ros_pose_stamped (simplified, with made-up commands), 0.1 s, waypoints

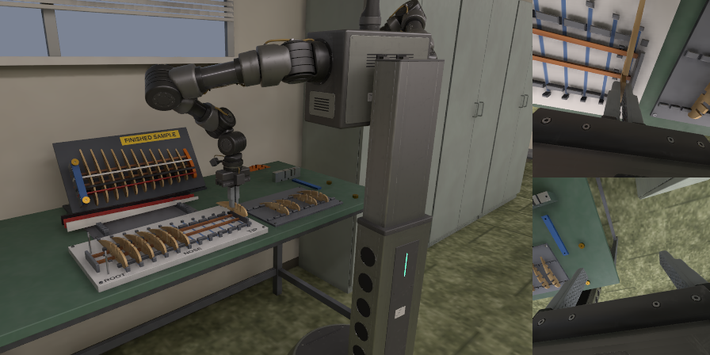R 492 -385 1139, 0 0 -100, 13 -99 0, 110. L 252 374 904, 0 0 -100, 15 -99 0, 5. Base. Camera -877 934 1383, 82 -50 -29, -52 -85 0
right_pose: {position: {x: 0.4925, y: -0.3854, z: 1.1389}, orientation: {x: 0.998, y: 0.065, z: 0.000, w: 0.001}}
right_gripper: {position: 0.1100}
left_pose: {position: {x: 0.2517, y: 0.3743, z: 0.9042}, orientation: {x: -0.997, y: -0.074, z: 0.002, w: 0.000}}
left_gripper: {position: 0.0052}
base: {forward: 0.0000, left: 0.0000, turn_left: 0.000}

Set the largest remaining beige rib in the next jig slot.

right_pose: {position: {x: 0.4930, y: -0.3861, z: 1.1386}, orientation: {x: 0.998, y: 0.065, z: 0.002, w: 0.000}}
left_pose: {position: {x: 0.2469, y: 0.4093, z: 0.9040}, orientation: {x: -0.997, y: -0.073, z: 0.000, w: 0.004}}
left_gripper: {position: 0.0002}
base: {forward: 0.0000, left: 0.0001, turn_left: 0.001}
